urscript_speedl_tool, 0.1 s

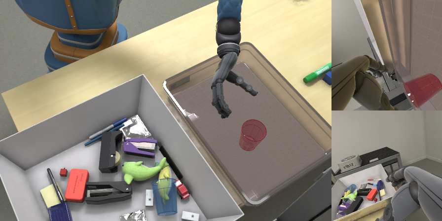R -494 722 585, 80 59 -6, -3 -6 -100, 96, tips 17 -13 122, 29 106 124, 6 107 125, -18 107 121. L 229 860 554, 59 36 -73, 79 -6 61, 96, tips 17 10 123, 29 -103 125, 6 -104 125, -18 -103 121. Camera 998, 2 85 52, 100 -3 0

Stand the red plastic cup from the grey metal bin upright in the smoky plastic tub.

speedl(in_tool([0.000, 0.000, 0.000, 0.00, 0.00, 0.00]), a=5) # right
rq_move(0) # right
set_thumb([0.000, 0.000, 0.000]) # right
set_index([0.000, 0.000, 0.000]) # right
set_middle([0.000, 0.000, 0.000]) # right
set_ring([0.000, 0.000, 0.000]) # right
speedl(in_tool([-0.075, 0.002, -0.067, 0.00, 0.00, 0.00]), a=5) # left
rq_move(1) # left
set_thumb([0.000, 0.000, 0.000]) # left
set_index([0.000, 0.000, 0.000]) # left
set_middle([0.000, 0.000, 0.000]) # left
set_ring([0.000, 0.000, 0.000]) # left
